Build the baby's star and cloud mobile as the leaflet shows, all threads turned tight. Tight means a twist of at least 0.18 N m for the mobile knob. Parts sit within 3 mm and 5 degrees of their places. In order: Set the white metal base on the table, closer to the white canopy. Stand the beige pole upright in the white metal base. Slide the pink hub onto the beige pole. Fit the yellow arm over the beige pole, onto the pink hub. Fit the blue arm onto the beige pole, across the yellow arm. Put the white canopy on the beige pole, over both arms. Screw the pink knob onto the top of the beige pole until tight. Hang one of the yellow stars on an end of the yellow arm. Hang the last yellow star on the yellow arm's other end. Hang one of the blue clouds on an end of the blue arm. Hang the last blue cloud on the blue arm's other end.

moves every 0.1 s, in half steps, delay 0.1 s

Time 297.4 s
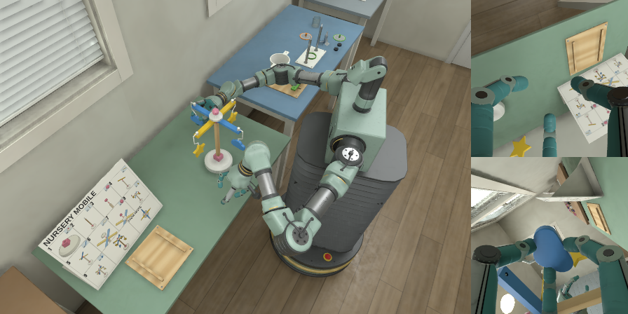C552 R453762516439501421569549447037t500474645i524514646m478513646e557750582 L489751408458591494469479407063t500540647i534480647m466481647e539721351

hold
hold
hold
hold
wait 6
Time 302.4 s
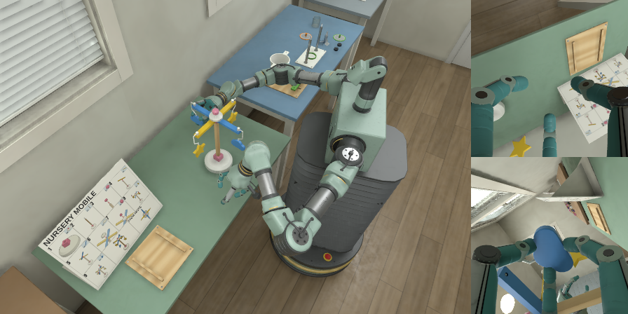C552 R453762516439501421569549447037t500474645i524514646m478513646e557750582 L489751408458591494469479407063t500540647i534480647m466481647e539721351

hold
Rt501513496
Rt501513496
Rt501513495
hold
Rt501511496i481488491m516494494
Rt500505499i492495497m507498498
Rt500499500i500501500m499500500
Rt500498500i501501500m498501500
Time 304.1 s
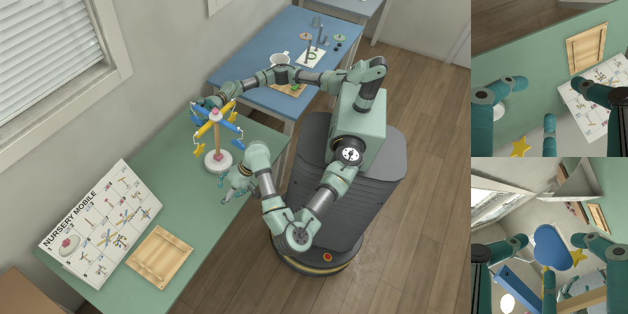C552 R453762516439501421569549447063t500461646i534519646m466520646e557750582 L489751408458591494469479407063t500540647i534480647m466481647e539721351

R513498516e505496510
R525496531e517496523
R535494543e530498535
R547496556e541498545
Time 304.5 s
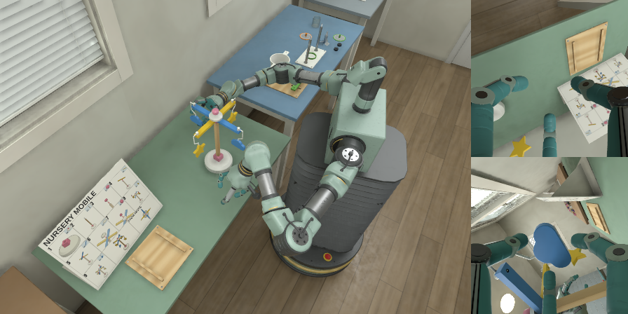C552 R455763519439501421569549447063t500460646i534520646m466520646e560749586 L489751408458591494469480407063t500540647i534480647m466481647e539721351

R555496565e548498550
R561496576e556496555
R567496583e562492557
R570498586
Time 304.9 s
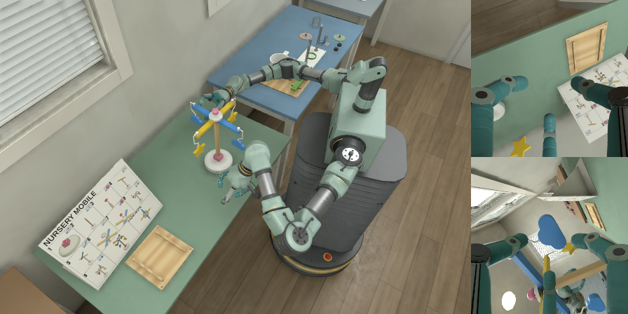C552 R466762533438501421569549447063t500460646i534520646m466520646e570748596 L489751408458591494469479407063t500540647i534480647m466481647e539722351

R570496586
R559496571
R544496553
R527498529
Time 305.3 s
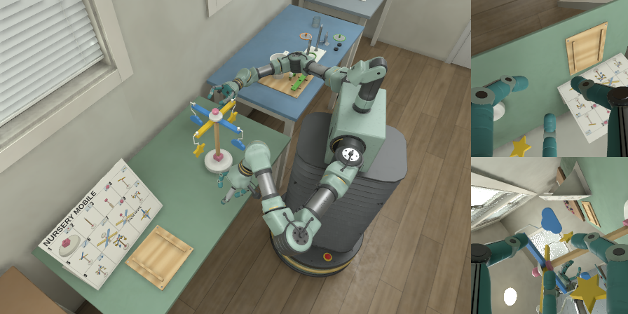C552 R475762545438501421569549447063t500460646i534520646m466520646e581747604 L489751409458591494469479407063t500540647i534480647m466481647e539722351

hold
hold
hold
R499480502t500502500i498499500m501499500
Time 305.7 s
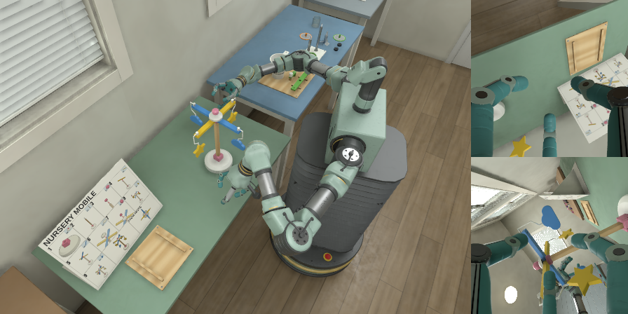C552 R477762548439501421569549447063t500460646i534520646m466520646e582747605 L489751409458591494469479407063t500540647i534480647m466481647e539722351

R499462504504500500500t500511500i491495500m509495500
R494436511513500500500t500512500i490494500m510494500
R489424513524500498500t500512500i490494500m510494500
R486420516535498498500t500505500i492495500m508495500
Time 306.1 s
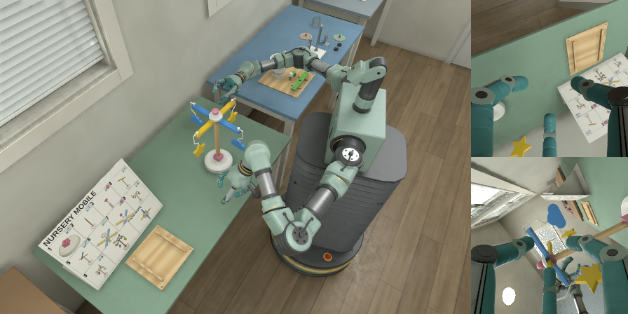C552 R476754549439506421569552450042t500472647i525515646m475515646e581739606 L489751409458591494469479407063t500540647i534480647m466481647e539722351

R484428515541496498500t500505500i496498500m503498500
R486438516544494497500i497498500m503498500
R484444515544494497500t500505498i495497498m505498498
R486448516544494495500t500501500i499499500m502499500
